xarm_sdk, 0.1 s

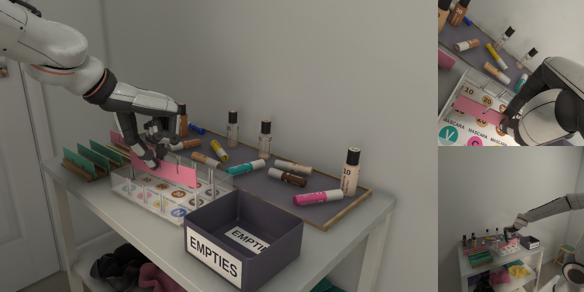R 549 82 888, 15 -9 -99, 98 -11 16, 0, tips 22 58 176, 24 75 178, 9 64 89, -14 61 79, -31 59 72. Base. Camera 115 -455 1200, 71 60 -38, 65 -76 1
arm.set_servo_cartesian([549.4, 82.1, 888.2, 171.0, 4.2, 82.9])
arm.set_gripper_position(0)
arm.move_thumb(21.5, 58.2, 175.8)
arm.move_index(24.0, 75.0, 178.1)
arm.move_middle(8.8, 63.7, 89.2)
arm.move_ring(-14.2, 61.1, 79.3)
arm.move_little(-31.1, 59.1, 72.2)
base.move(0.0, 0.0, 0.0)

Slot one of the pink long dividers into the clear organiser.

arm.set_servo_cartesian([549.6, 84.0, 884.2, 171.3, 3.2, 82.9])
arm.set_gripper_position(3)
arm.move_thumb(27.3, 94.2, 158.8)
arm.move_index(31.2, 38.7, 158.7)
arm.move_middle(8.8, 63.8, 89.8)
arm.move_ring(-14.5, 61.6, 78.9)
arm.move_little(-30.4, 59.0, 72.2)
base.move(-0.1, 0.0, 0.0)
